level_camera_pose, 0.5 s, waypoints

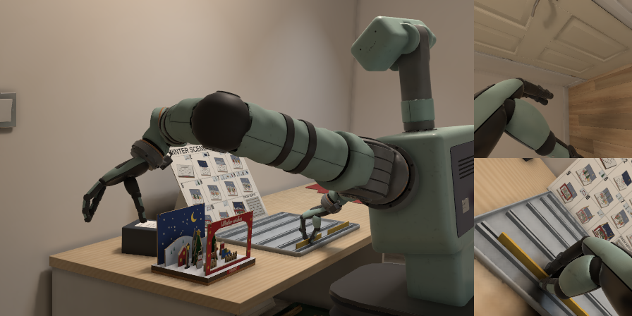R 230 483 1928, -5 100 3, -85 -5 53, 0, tips 13 33 104, 18 44 106, 3 45 105. L -214 275 1214, 4 93 -37, 98 3 19, 81, tips 13 10 103, 18 -89 104, 3 -90 105. Base. Camera 508, 0 13 99, 100 -4 0
R557621732495600503415495553000t500500500i500500500m500500500 L446569554504593463598503519081t500500500i500500500m500500500 B500500500

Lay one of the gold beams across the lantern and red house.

R557615732495600503415495553000t502511496i499494498m501496498
